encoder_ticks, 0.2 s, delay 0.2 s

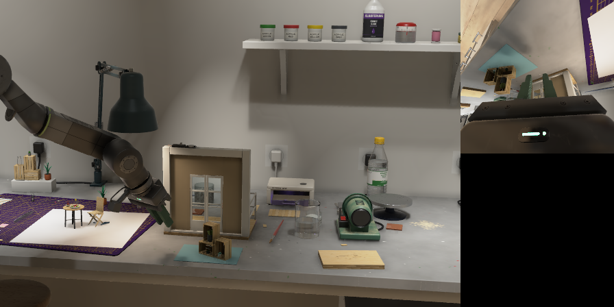R joints 39 23 92 12 31 -20, 462 -377 86, 50 -27 -82, 47 88 0, 22. Torso joints 237. Base. Camera -1122 -943 624, 95 23 -21, 24 -97 1
2492,2315,3094,2187,2397,1823,22,237,0,0,2048

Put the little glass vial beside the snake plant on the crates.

2320,2279,3173,1948,2351,2200,22,237,0,0,2048
